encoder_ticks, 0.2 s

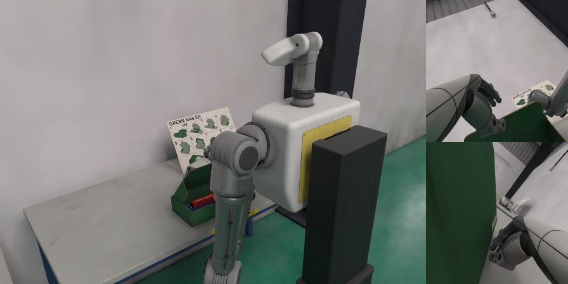R joints 58 28 -85 46 -27 47 76, 674 -13 860, 1 31 -95, 2 95 31, 3, tips 17 41 134, 25 60 135, 6 60 135, -11 61 131. L joints -3 12 -52 126 -61 -45 65, 481 2 1078, 77 -28 -57, -59 2 -81, 36, tips 14 -25 134, 25 -77 136, 6 -77 135, -11 -77 132. Torso joints 833. Base. Camera -603 810 1726, 74 -55 -39, -61 -80 -3
2707,2363,1080,2572,1744,2581,2913,3,17,41,134,25,60,135,6,60,135,-11,61,131,2012,2183,1455,3482,1352,1533,2791,36,14,-25,134,25,-77,136,6,-77,135,-11,-77,132,833,0,0,2048

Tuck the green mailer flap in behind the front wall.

2706,2364,1080,2575,1743,2580,2914,3,17,41,134,25,60,135,6,60,135,-11,62,131,2013,2183,1456,3480,1351,1535,2792,35,14,-26,134,25,-77,136,6,-77,135,-11,-77,132,833,0,0,2048
